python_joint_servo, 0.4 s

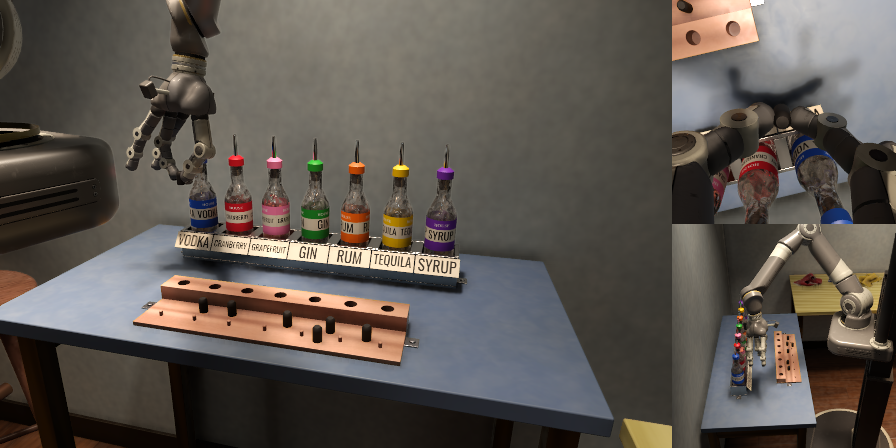R joints 30 43 63 116 -55 64 -57, 465 179 221, -16 7 -98, -3 100 8, 10, tips 0 -19 175, 30 95 176, 0 14 177, -30 95 176. Torso joints 876. Camera -139 -516 406, 82 48 -31, 51 -86 1
arm.servo_j([0.531, 0.756, 1.096, 2.029, -0.956, 1.115, -0.989])
arm.gripper.move(0.010)
arm.move_thumb(0.000, -0.019, 0.175)
arm.move_index(0.030, 0.095, 0.176)
arm.move_middle(0.000, 0.014, 0.177)
arm.move_ring(-0.030, 0.095, 0.176)
torso.move(0.876)

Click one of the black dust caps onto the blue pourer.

arm.servo_j([0.396, 0.785, 1.104, 1.734, -1.003, 1.418, -1.275])
arm.gripper.move(0.000)
arm.move_thumb(0.000, -0.012, 0.173)
arm.move_middle(0.000, 0.005, 0.173)
torso.move(0.875)
